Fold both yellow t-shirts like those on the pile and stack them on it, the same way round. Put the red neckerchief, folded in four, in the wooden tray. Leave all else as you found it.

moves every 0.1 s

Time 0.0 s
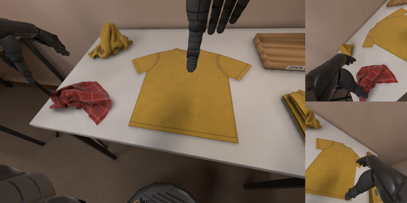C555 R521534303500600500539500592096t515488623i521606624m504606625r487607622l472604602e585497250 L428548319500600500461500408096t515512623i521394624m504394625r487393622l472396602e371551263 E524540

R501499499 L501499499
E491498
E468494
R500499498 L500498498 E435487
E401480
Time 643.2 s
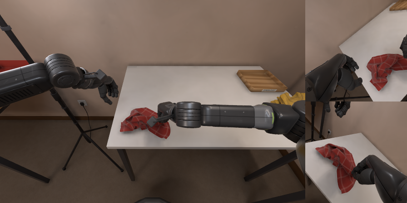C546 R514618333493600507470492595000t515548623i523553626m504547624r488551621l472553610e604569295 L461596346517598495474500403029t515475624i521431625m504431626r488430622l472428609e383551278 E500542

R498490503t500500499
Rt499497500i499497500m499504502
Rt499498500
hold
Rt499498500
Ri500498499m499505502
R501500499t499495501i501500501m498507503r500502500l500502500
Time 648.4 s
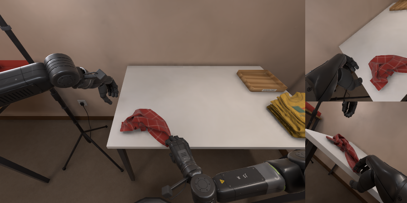C546 R523641311483586548478449583034t515522624i521571626m505571625r487572622l472574609e614594274 L461596347517598495474500403029t515475624i521431625m504431626r488430622l472428609e383551278 E500542

R501501497507500502500
R500501497505500502500
hold
hold
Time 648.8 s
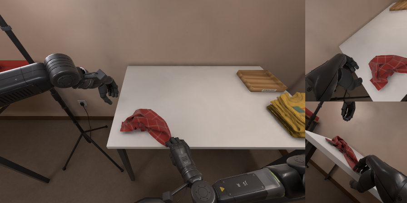C546 R523642310481581556479441578034t515522624i521571626m504571625r487572622l472574609e614597272 L461596347517598495474500403029t515475624i521431625m504431626r488430622l472428609e383551278 E500542

Rm500501500
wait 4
R501499500
hold
hold
hold
R500497500498501499500
R500494501496501499500
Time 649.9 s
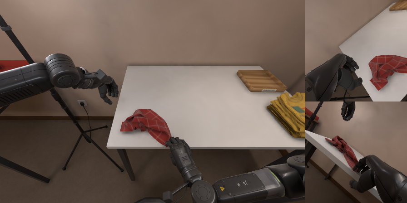C546 R523642310482581555479442579035t515522624i521571626m504572625r487572622l472574609e614596272 L461596347517598495474500403029t515475624i521431625m504431626r488430622l472428609e383551278 E500542

R499491502494501499500
R499489503492502498500
R497489504489502497500
R496491505487502497500
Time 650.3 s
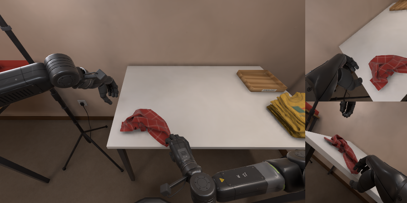C546 R523638311485588546480452585035t515522624i521571626m504572625r487572622l472574609e613594276 L461596347517598495474500403029t515475624i521431625m504431626r488430622l472428609e383551278 E500542

R496494509487502497500e492488518
R495495512487503497500
R495496512487502497500
R496498509488502497500
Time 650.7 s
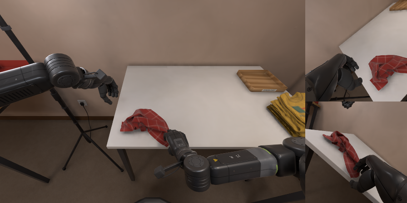C546 R521637315490595529481469593035t515522624i521571626m504572625r487572622l472574609e609589282 L461596347517598495474500403029t515475624i521431625m504431626r488430622l472428609e383551278 E500542

R499502505492501498500
R500506501
R501507500499500500500
R500506499499500500500
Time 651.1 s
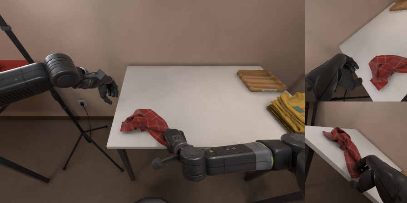C546 R520639316492597522481477595035t515522624i521571626m504572625r487572622l472574609e608589284 L461596347517598495474500403029t515475624i521431625m504431626r488430622l472428609e383551278 E500542

R500503499
hold
Rm501499501
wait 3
R501502497501500500500
